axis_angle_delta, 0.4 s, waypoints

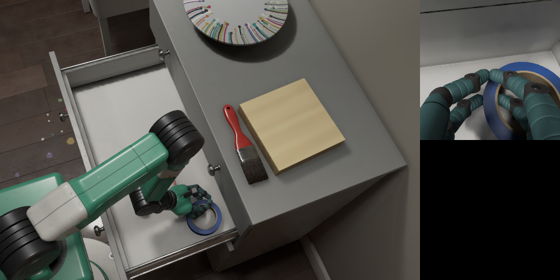R 529 52 594, 75 -10 -66, -13 -99 0, 0, tips 19 -7 147, 18 6 147, -18 16 147, -18 -16 147. Camera 257 -285 1964, 25 35 -90, 92 -38 10

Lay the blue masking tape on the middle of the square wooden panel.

position: -0.4 0.2 2.8; thumb: 0.0 0.1 -0.2; index: 0.0 -0.5 -0.3; middle: 0.0 -0.7 -0.2; ring: 0.0 0.7 -0.3
